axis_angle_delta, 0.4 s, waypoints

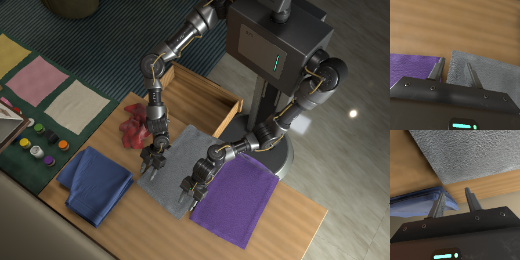R 702 -128 876, 61 6 -79, -9 100 1, 47. L 682 100 875, 61 4 -79, 7 -100 1, 47. Base. Camera 957 475 2482, -31 -33 -89, -69 72 -3

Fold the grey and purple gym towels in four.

right position: 2.5 0.2 -1.5; rotation: -0.54 -0.49 -0.69 1.6
left position: 3.4 -1.6 -1.6; rotation: 0.97 0.23 -0.11 0.4
base: 0.0 0.0 0.0
